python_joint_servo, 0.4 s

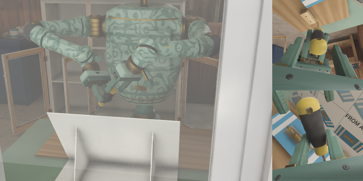R joints 100 49 -110 124 -150 44 -149, 489 -89 225, 55 52 -65, 79 -58 20, 31. L joints 93 16 -86 71 144 -83 124, 506 -44 274, -22 -60 -77, 80 -56 21, 55. Torso joints 375. Base. Camera 1629 221 681, -93 -15 -34, -16 99 0
right.servo_j([1.739, 0.851, -1.923, 2.169, -2.623, 0.765, -2.606])
right.gripper.move(0.031)
left.servo_j([1.620, 0.281, -1.502, 1.241, 2.520, -1.454, 2.168])
left.gripper.move(0.055)
torso.move(0.375)
base.move(0.000, 0.000, 0.000)

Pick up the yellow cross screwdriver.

right.servo_j([1.739, 0.852, -1.923, 2.170, -2.623, 0.766, -2.606])
right.gripper.move(0.000)
left.servo_j([1.572, 0.234, -1.518, 1.238, 2.449, -1.381, 2.156])
